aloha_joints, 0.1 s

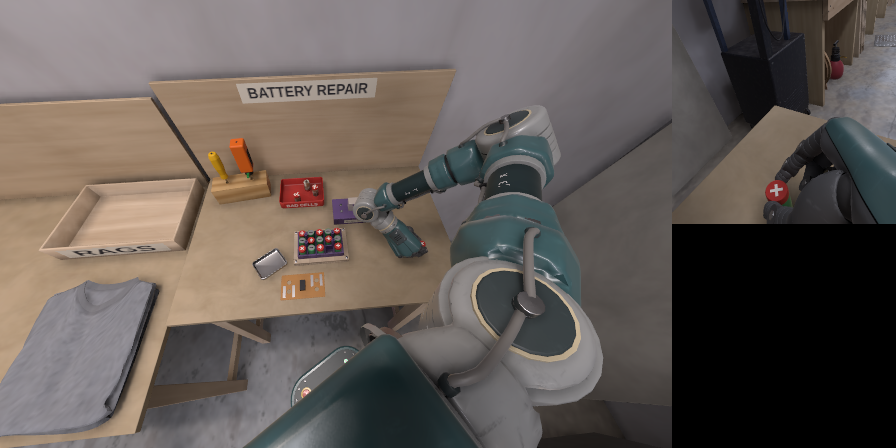R joints 82 68 -130 105 -95 99 71, 233 -443 50, -18 -67 -72, -97 26 0, 8, tips 15 30 124, 16 62 125, 7 44 70, -10 40 62, -21 39 56. Torso joints 803. Base. Head -35 56. Camera 111 -46 652, 46 -31 -83, -57 -82 0
[1.429, 1.182, -2.267, 1.827, -1.651, 1.725, 1.247, 0.08, 0.015, 0.030, 0.124, 0.016, 0.062, 0.125, 0.007, 0.044, 0.070, -0.010, 0.040, 0.062, -0.021, 0.039, 0.056, 0.803, 0.000, 0.000, 0.000, -0.604, 0.979]

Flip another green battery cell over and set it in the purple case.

[1.473, 1.248, -2.228, 1.933, -1.639, 1.707, 1.156, 0.00, 0.016, 0.042, 0.121, 0.017, 0.050, 0.122, 0.007, 0.044, 0.067, -0.010, 0.040, 0.059, -0.020, 0.040, 0.054, 0.803, 0.000, 0.000, 0.000, -0.601, 0.978]
